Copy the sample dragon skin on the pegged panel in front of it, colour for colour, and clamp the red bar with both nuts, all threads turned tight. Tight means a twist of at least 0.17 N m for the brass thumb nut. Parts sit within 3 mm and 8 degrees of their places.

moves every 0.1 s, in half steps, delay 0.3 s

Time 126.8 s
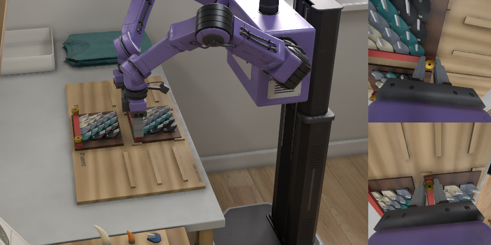C531 R453756698500600500600500509023e481659766 L463756655500600500497500400024e518652613

R500498500501636502500 L501500502500636500500e497548457
R501498502500636500500 L501500502500636500500
R501498502500636500500e530464449 L501498502500636500500e499548463
R503498501500634500500 L501498502500636500500
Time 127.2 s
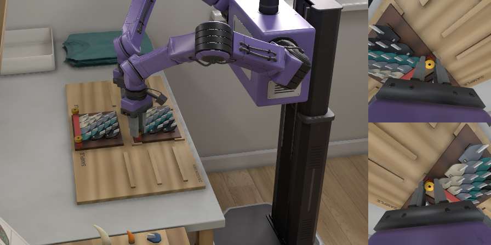C531 R453756698500600500573500432023e485651758 L463756655500600500424500435024e517660605

R503498501501634502500 L501498502500636500500e499546472
R502498499501636502500 L501498502500636500500
R502498499501636502500e534478444 L503498501500636500500e501544478
R502498499500636500500 L503498501500636500500
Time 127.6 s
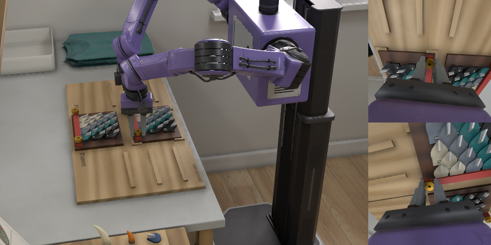C531 R453756698500600500489500401023e491645749 L463756655500600500403500523024e517668599

R502498499500634500500 L503498501500636500500e499542484
R500498500500634500500 L503500501499636498500
R500496500500628500500 L503498501500628500500e500538488
R500496500501590502500 L503498501500590500500
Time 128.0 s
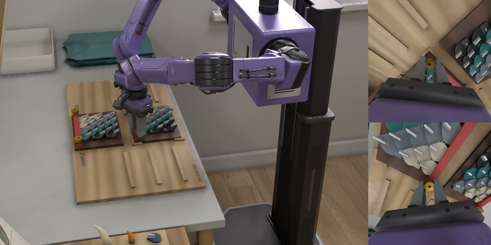C531 R453756698500600500425500434023e497641739 L462756655500600500443500582024e517675596

hold
hold
R500498500500502500500 L503500501499502498500
hold
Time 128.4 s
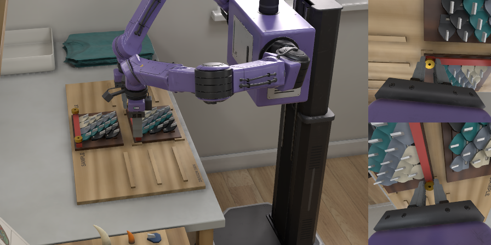C531 R453756698500600500401500487023e501641732 L462756655499600500499500600024e517680594

R500498500500492500514 L503500501501492497515
R500498500500454500511 L503500501501454497510
R503500501500410500500 L501500502500410500500e498478508
R501502502500378500500 L501500502500378500500
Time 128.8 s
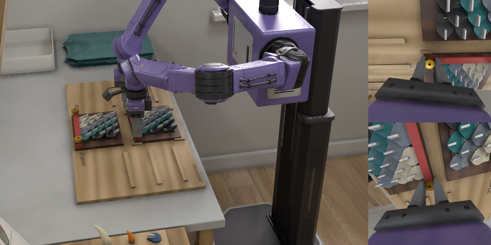C531 R453756698500600500401500487037e501641732 L463756655500600500499500600038e517680594

R501500502500366500500e463512558 L499500503500366500500e499466514
R501500502502364499500 L500498500500364500500
R500500500500364500500 L500498500500364500500e498462520
R500500500500364500500 L500498500500364500500
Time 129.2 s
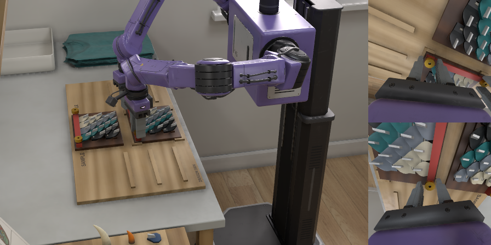C531 R453756698500600500428500430034e497641739 L463756655500600500440500580034e517675596

R500500500500366500500e463528558 L500500500500364500500e500460523
R500500500502366499500 L500500500500364500500
R500500500500366500500 L500500500500364500500e501460528
R500500500500364500500 L500500500502364499500
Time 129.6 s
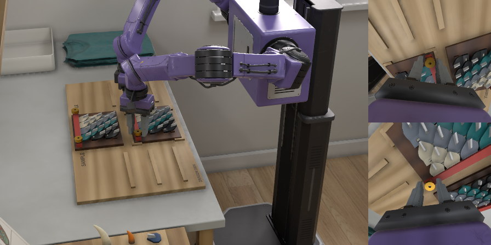C531 R454756698500600500504500400034e490645750 L463756655499600500400499509034e517668599

R500500500500364500500 L502500499502364499500
R500500500500364500500e471544548 L500498500500364500500e501456539
R500500500500366500500 L500498500499364498500
R500500500500366500500 L500498500500364500500
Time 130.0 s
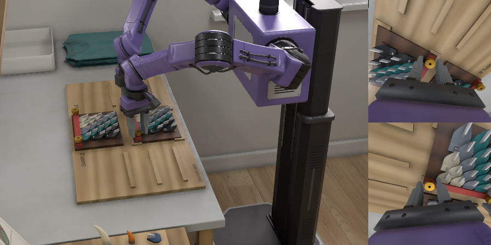C531 R453756698500600500576500436034e485651759 L463756655500600500427500432034e517660605

R500500500500364500500e480546536 L500500500500364500500e504458549
R502500499500364500500 L500500500500366500500
R500500500500364500500e482548532 L500500500500366500500
R500502500500366500500 L500498500500366500500
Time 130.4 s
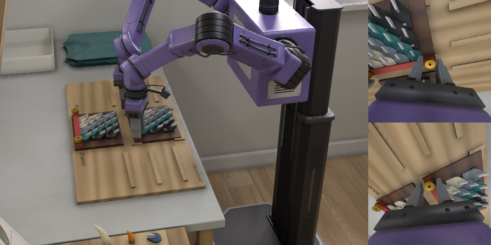C531 R453756698500600500599500513034e481659766 L463756655500600500502500400034e518652613

R500502500500366500500e487546524 L500498500500364500500e508468559
R503500501500364500500 L500498500500364500500
R502500499500364500500e490544522 L500500500500364500500
R500500500500364500500 L500500500500366500500
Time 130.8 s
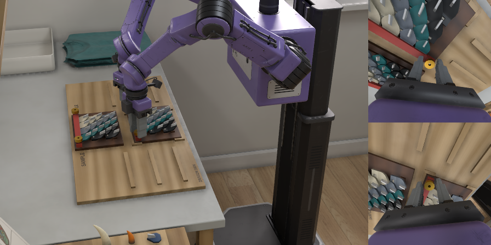C531 R453756698500600500557500582034e478667771 L463756655500600500575500434034e518646624

R500500500500372500500 L500500500500372500500e507484557
R500500500500410500500 L499500498500412500500
L499498498500456500500
hold
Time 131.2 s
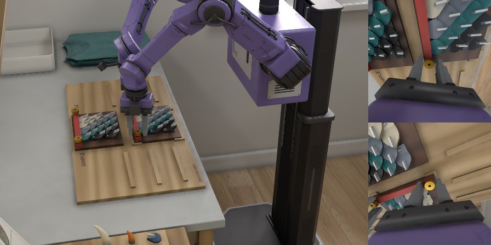C531 R453756698500600500478500598034e476674775 L463756655500600500599500510034e519642635

R500500500500498500466 L502500499500498500466
hold
hold
hold
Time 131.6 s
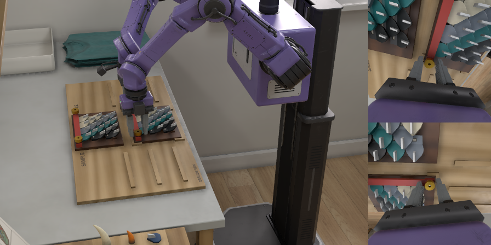C531 R453756698500600500460500591024e476676775 L463756655500600500596500530034e520642637

R502500499500508500500 L503500501500508500500
R502500499500546500500e502492499 L503500501500548500500
R502500499500592500500 L503500501500592500500
R502500499500622500500 L503500501500624500500
R502500499500634500500e509462485 L503500501500634500500e494522433
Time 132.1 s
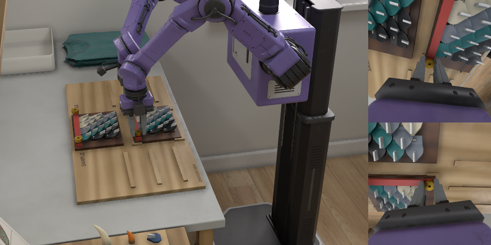C531 R453756698500600500467500594024e476675775 L463756655500600500598500522023e520642636

R500500500500636500500 L501500502502636499500
R501500502500636500500e510462482 L501500502502638499500
R501500502501636502500 L501500502502638499500
R501500502501636502500e513458476 L501500502502638499500e492538434
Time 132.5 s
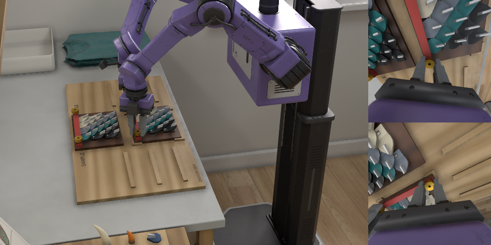C531 R453756698500600500533500595024e477669772 L463756655500600499590500457023e519645626

R501500502501636502500 L501500502500636500500
R501500502500636500500 L501500502500636500500e496546439
R501498502500636500500 L501500502500636500500
R501498502500636500500e521456461 L501500502500636500500
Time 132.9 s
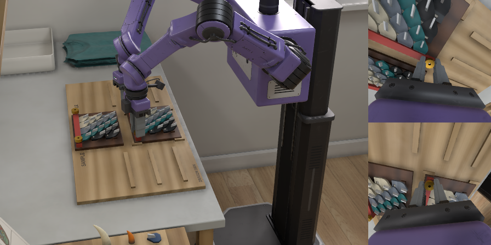C531 R453756698500600500596500529024e480661768 L463756655500600500518500402023e518651615

R500498500501636502500 L501500502500638500500
R500498500501636502500e526460454 L501500502500638500500e497548457
R500498500501636502500 L501500502500636500500
R501498502500634500500 L501500502500636500500e498550466
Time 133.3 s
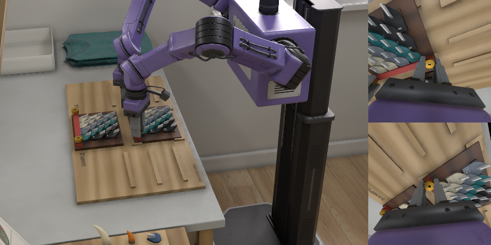C531 R453756698500600500586500449024e483653761 L463756655500600500440500420023e517658606

R501498502500634500500 L501500502500636500500
R502498499501636502500 L501500502500636500500e499548472
R502498499501636502500 L501500502500636500500
R502498499501636502500e534476444 L501500502502636499500
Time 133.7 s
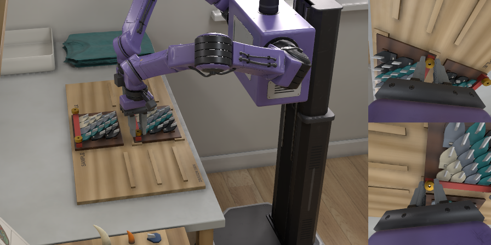C531 R453756698500600500530500405024e489647752 L463756655500600500402500481023e517667600

R502498499500636500500 L503500501502636499500e500542481
R502498499500636500500 L503498501502636499500
R500498500500634500500 L503498501500636500500e503542482
R500496500501626502500 L503498501500628500500
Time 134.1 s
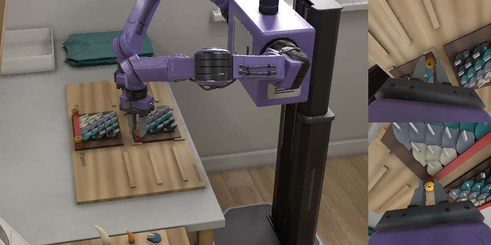C531 R453756698500600500449500414024e495642743 L463756655500600500420500560023e517674596

R500496500501588502500 L503498501500590500500
R500498500501546502500 L501500502500546500500
hold
R500498500500502500500
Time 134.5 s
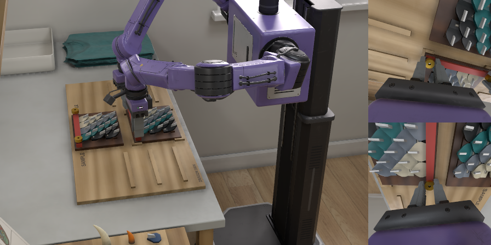C531 R453756698500600500403500476024e501641734 L463756655500600500488500599023e517680594

hold
hold
R500498500500456500515 L503500501500458500514
R500498500500414500510 L503500501500418500511e500482504
R503498501500384500500 L501498502500388500500
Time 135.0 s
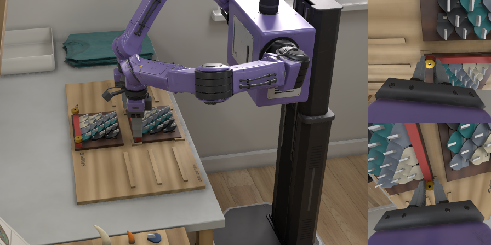C531 R453756698500600500401500488024e501641733 L463756655500600500500500600023e517680594

R501500502500376500500e467510553 L499498503500382500500
R501500502500376500500 L498498501500380500500
R500500500500376500500 L499500498500378500500e499468514
R500500500500376500500 L499500498500378500500
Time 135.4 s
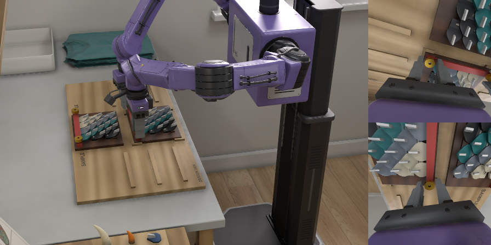C531 R453755698500600500419500442034e497641739 L463756655500600500453500589034e517676595

R500500500500376500500e465526554 L502500499500380500500
R500500500502376499500 L500498500500380500500
R500500500500376500500 L501498502500380500500e499464522
R500500500500376500500 L500498500500380500500
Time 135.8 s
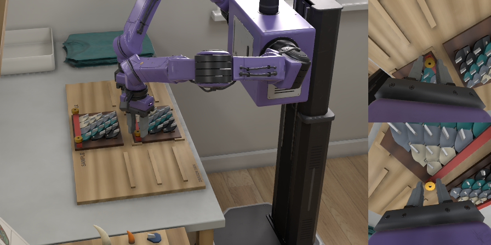C531 R453755698500600500482500402034e491645749 L463756655500600500406500533034e517670598

R500500500500376500500e470538551 L500500500502380499500
R500500500500376500500 L500500500500380500500
R500500500500376500500 L500500500500380500500e501464532
R500500500500376500500 L500498500500380500500
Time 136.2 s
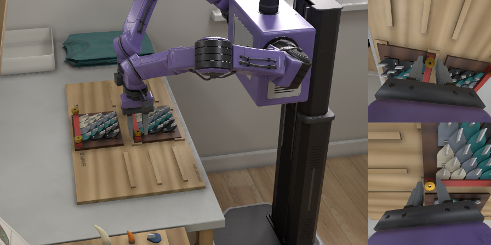C531 R453755698500600500563500422034e486650757 L463756655500600500412500453034e517663603

R502500499500376500500e480540536 L500500500500380500500
R502500499500374500500 L500500500500380500500
R500500500500382500500e484542531 L500500500500386500500e503466540
R499500503500418500500 L500498500500420500500
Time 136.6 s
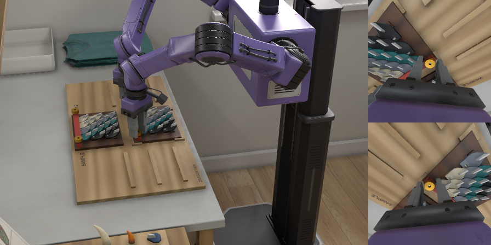C531 R453755698500600500599500488034e481657765 L463756655500600500466500406034e517656609

L500498500500460500500
R502500499500488500500
R501500497500498500466 L502500499500498500466
hold
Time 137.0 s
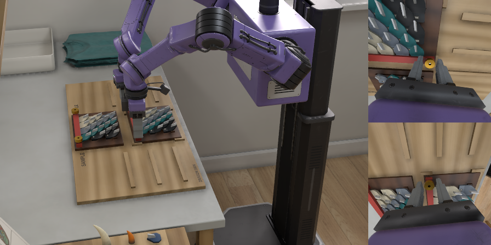C531 R453755699500600500592500540034e479663769 L463756655500600500518500402034e518651615

hold
hold
R500500500500508500500 L500500500500508500500
R500500500500542500500 L501500502500540500500
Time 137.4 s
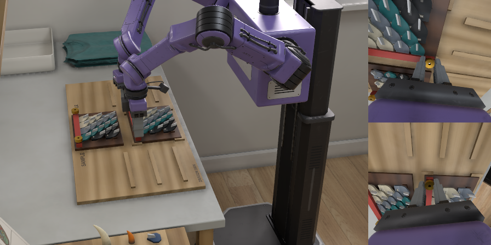C531 R453755698500600500591500542023e479663769 L463756655500600500520500402024e518651615

R500500500500580500500e510474482 L501500502500576500500
R501500502500606500500 L501500502500602500500
R501500502500616500500e516462469 L501500502502612499500e496540455
R501500502500618500500 L501500502502616499500
